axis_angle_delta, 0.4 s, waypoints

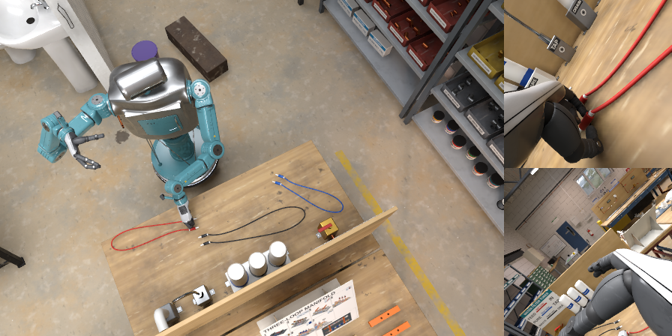R 483 -154 570, 21 97 -10, 97 -22 -9, 96, tips 15 -12 123, 21 106 124, 4 106 125. L 650 80 -3, 6 20 -98, -99 -12 -8, 9, tips 17 -30 106, 18 -65 108, 6 -43 74. Base. Camera 1201 357 1897, -38 3 -93, 17 98 -3

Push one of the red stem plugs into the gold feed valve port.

right position: 0.0 0.0 0.0
left position: 0.0 0.0 0.0; rotation: 0.28 -0.09 0.96 0.2; gripper: 0.2; thumb: 0.0 -0.3 0.0; index: 0.1 0.8 0.0; middle: 0.0 0.0 0.0
